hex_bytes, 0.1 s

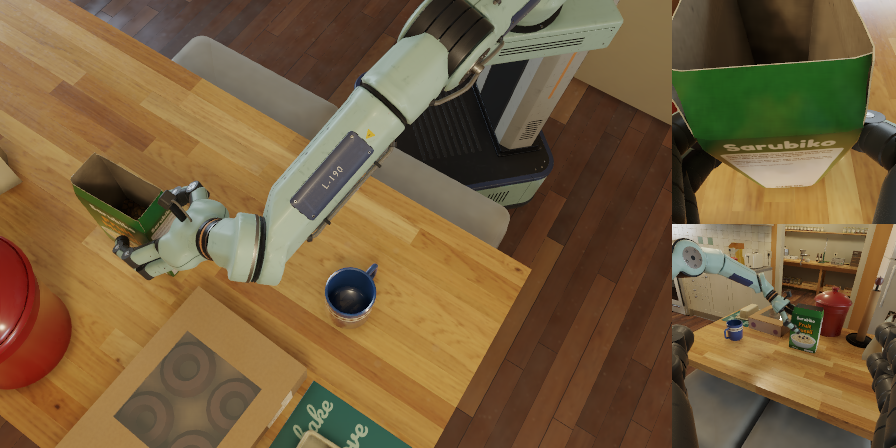R -66 590 1002, -18 11 -98, -98 -1 18, 152, tips 0 -92 177, 15 90 178, -15 90 178. L -268 865 399, -68 61 40, 51 0 86, 83, tips 0 56 176, 15 -49 178, -15 -49 178. Camera 985, 3 91 42, 100 -3 0

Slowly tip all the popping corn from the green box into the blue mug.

8008008008008008000008008008008008008008008008008008008008008008008408007F1800800812800800812800
